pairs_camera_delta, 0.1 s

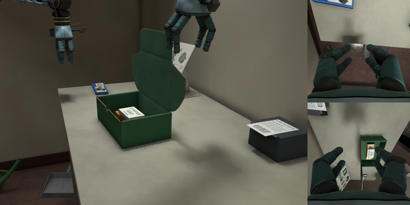R 91 -150 730, -8 89 45, -90 13 -41, 72, tips 19 -43 131, 19 44 131, -19 44 131, -19 -43 132. L -359 -178 1137, 0 94 33, 43 30 -85, 34, tips 19 26 131, 19 -25 131, -19 -25 131, -19 26 131. Base. Camera 391, 1 -94 -33

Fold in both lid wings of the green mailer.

R: position x=+4 y=+3 z=+2 rotation rx=-0.1 ry=-0.1 rz=+0.3 grip=-1 thumb thumb_x=+0 thumb_y=+0 thumb_z=+0 index index_x=+0 index_y=+0 index_z=+0 middle middle_x=+0 middle_y=+0 middle_z=+0 ring ring_x=+0 ring_y=+0 ring_z=+0 | L: position x=+4 y=+1 z=+2 rotation rx=+0.0 ry=-0.1 rz=+0.3 thumb thumb_x=+0 thumb_y=+1 thumb_z=+0 index index_x=+0 index_y=-1 index_z=+1 middle middle_x=+0 middle_y=+0 middle_z=+0 ring ring_x=+0 ring_y=+0 ring_z=+0 | base forward=-20 left=+4 turn_left=+1.1
